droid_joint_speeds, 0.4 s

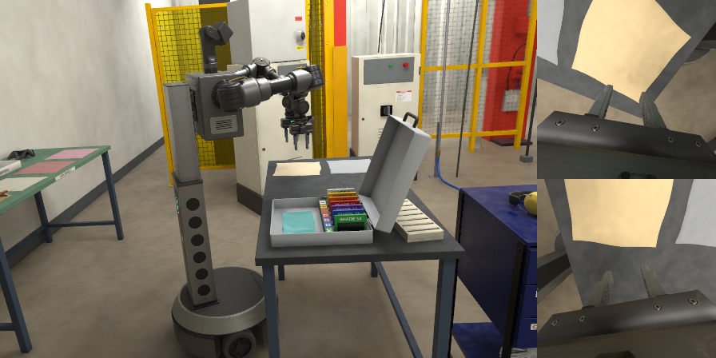R joints 98 -3 -109 90 -70 8 102, 483 8 158, 0 0 -100, 99 -15 0, 48. L joints 104 24 -121 104 -63 6 69, 511 202 158, -1 0 -100, -99 14 1, 48. Torso joints 792. Base. Camera -343 -1876 662, 30 90 -31, 94 -34 -6

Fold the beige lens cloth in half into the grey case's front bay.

[-0.30, -0.26, -0.05, -0.35, 0.02, -0.18, 0.50, 0.59, -0.21, -0.03, -0.23, -0.49, 0.24, 0.02, -0.97, 0.59, -0.002, 0.000, 0.000, 0.000]
